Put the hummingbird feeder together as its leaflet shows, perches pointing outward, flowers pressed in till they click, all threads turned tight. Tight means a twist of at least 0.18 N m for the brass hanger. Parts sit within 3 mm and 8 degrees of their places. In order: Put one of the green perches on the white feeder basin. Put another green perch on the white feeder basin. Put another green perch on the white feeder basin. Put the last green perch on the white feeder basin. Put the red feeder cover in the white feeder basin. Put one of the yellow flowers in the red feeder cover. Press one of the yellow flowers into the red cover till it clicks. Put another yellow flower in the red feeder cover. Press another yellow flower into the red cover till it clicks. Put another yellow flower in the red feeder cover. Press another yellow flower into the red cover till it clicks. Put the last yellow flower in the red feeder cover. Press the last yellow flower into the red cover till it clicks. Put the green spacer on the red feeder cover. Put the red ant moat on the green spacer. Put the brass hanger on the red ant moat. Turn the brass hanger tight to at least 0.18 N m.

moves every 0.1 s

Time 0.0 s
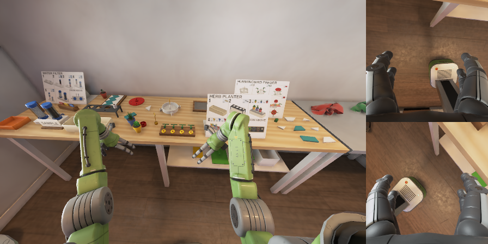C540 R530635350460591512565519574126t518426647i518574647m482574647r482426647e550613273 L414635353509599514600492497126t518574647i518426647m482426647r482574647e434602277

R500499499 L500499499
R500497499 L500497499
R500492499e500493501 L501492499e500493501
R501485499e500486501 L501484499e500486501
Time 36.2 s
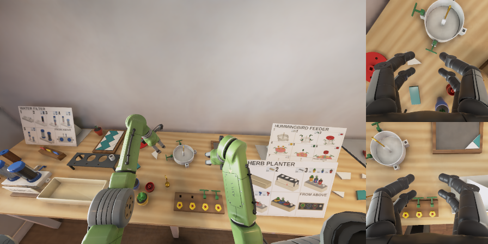C539 R542640336504592539600500490046t518469647i518530647m482531646r482469646e547624247 L463644370525593528563507422046t518531647i518469647m482467647r482533647e448604278

R482536467490499501500 L466462488508468495500
R482537467490499501500 L467463488508468495500
R483538468491500501500 L467462488509468495500
R485537471493500501500 L466462488509468495500
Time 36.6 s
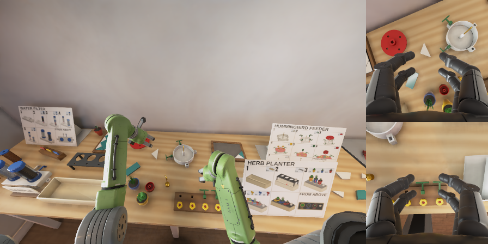C539 R534657322503597526600500491046t518469647i518530647m482531646r482469646e549628237 L448628367514586550592508461046t518531647i518469647m482467647r482533647e446608267

R488535476496500501500 L467463488509469495500
R492528485498500501500 L469465489508470495500
R496519493 L473468490507473495500
R499509498 L480476493505480497500
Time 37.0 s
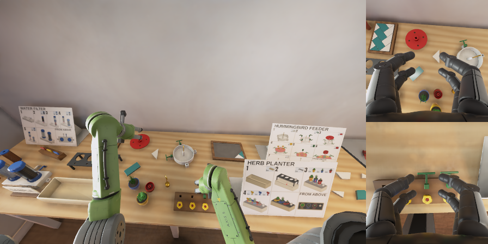C539 R530669315502598522600500491046t518469647i518530647m482531646r482469646e551632232 L434612363496579562600502504046t518531647i518469647m482467647r482533647e445610264

R500503499 L487485496504487498500
L493492498502493499500
hold
L500499498
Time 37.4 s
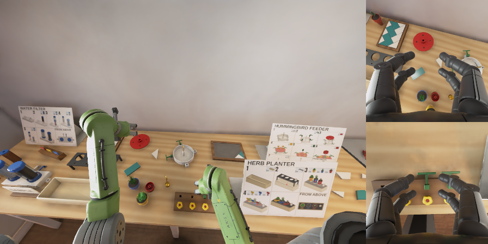C539 R530670315502598522600500491046t518469647i518530647m482531646r482469646e551632231 L430608362490577563599499516046t518531647i518469647m482467647r482533647e445610264

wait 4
R501500499
hold
hold
hold
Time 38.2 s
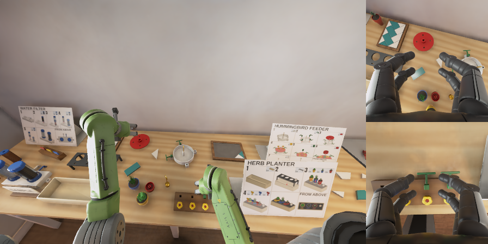C539 R530670315502598522600500491046t518469647i518530647m482531646r482469646e551632231 L430608362490577563599499516046t518531647i518469647m482467647r482533647e445610264

R500504499
R500510499500499500500
R500515499
R500517499
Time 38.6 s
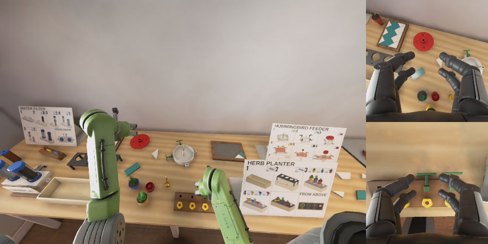C539 R530674315501598521600500492046t518469647i518530647m482531646r482469646e551633231 L430608362490577563599499516046t518531647i518469647m482467647r482533647e445610264

R500515499500499500500
R499512499
R500507499
hold
